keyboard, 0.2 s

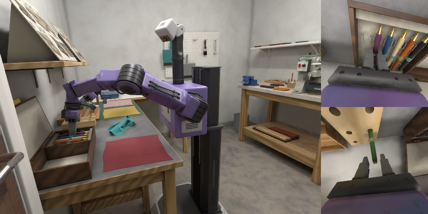R -500 234 990, -72 58 -38, 46 0 -89, 34. L -437 315 776, -17 98 -6, 30 0 -95, 12. Base. Camera 376, -1 26 97, 100 5 0

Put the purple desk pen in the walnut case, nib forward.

R> a2 f3 s2 L> x6
